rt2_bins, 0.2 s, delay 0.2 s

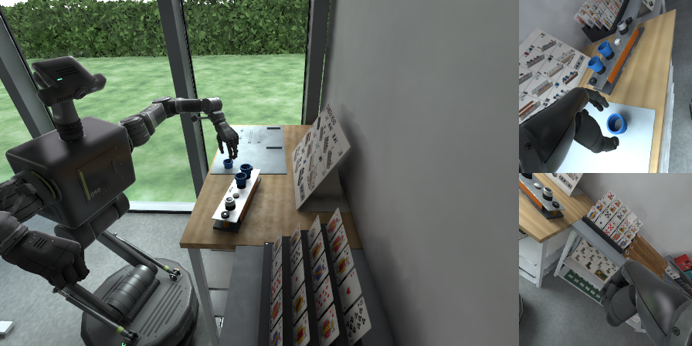R 342 -306 167, 0 0 -100, 94 33 0, 0, tips 21 44 80, 17 48 125, 6 43 74, -10 40 66, -22 39 59. L 343 423 72, 0 0 -100, -87 49 0, 61, tips 15 -9 124, 23 -85 126, 6 -85 126, -10 -40 66, -22 -39 60. Base. Camera 837 -506 654, -29 78 -55, 94 33 -3

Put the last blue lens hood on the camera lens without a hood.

0 128 128 128 128 128 128 255 128 128 128 128 128 128 128 128 128 128 128 128 128 128 128 129 128 112 128 128 128 93 128 128 128 128 128 128 128 128 128 128 128 128 128 128 128 128 128 128
